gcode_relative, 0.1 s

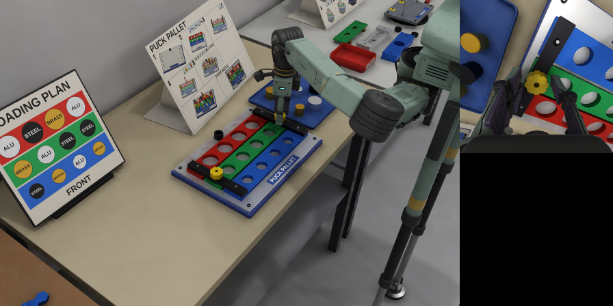R 546 187 71, 0 0 -100, -44 90 0, 45. Base. Camera -58 1260 985, 45 -61 -66, -80 -60 1

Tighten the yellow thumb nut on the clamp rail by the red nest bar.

G91 G1 X0.0 Y0.0 Z0.0 A0.0 B0.0 C-0.2 S44.7
